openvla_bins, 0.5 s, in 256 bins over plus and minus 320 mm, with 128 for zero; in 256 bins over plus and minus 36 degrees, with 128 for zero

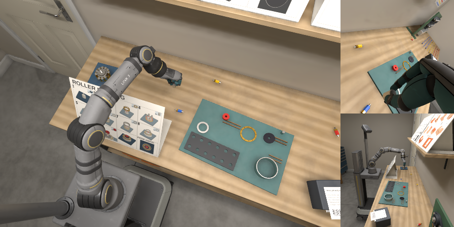R 18 -126 890, 5 37 93, 98 14 -11, 3, tips 13 27 105, 13 49 106, 5 37 55. Base. Camera 1871, -5 -36 -93

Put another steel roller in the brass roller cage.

128 128 128 128 128 128 0 128 128 128 128 128 128 128 128 128 128 192 128
